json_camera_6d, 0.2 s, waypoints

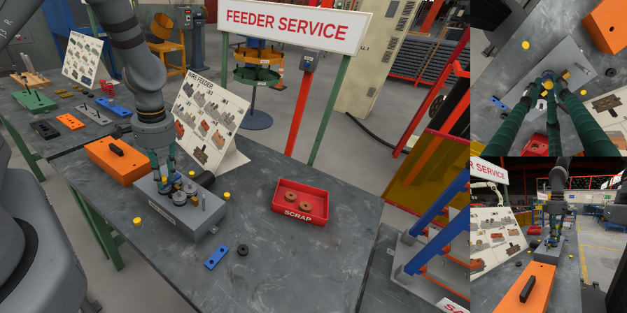R -209 64 652, -6 80 60, -79 -40 45, 32. Base. Camera 1385, 7 -80 -60
{"arm": {"position": [-0.209, 0.064, 0.652], "rotation": [-0.605, 0.448, -0.658, -0.794, -0.404, 0.455], "gripper": 0.032}, "base": [0.000, 0.000, 0.000]}

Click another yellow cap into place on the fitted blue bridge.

{"arm": {"position": [-0.207, 0.048, 0.641], "rotation": [-0.605, 0.447, -0.658, -0.794, -0.404, 0.455], "gripper": 0.032}, "base": [0.000, 0.000, 0.000]}
